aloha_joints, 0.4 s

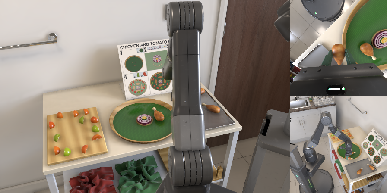R joints 58 39 97 -1 44 22, 242 -416 83, -1 0 -100, 98 18 -1, 40. Torso joints 454. Base. Camera -109 560 866, 41 -72 -56, -87 -49 -1
[1.009, 0.683, 1.690, -0.011, 0.769, 0.385, 0.36, 0.454, 0.000, 0.000, 0.000]

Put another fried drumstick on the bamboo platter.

[0.773, 0.669, 1.724, 0.006, 0.747, 1.168, 0.33, 0.454, 0.000, 0.000, 0.000]
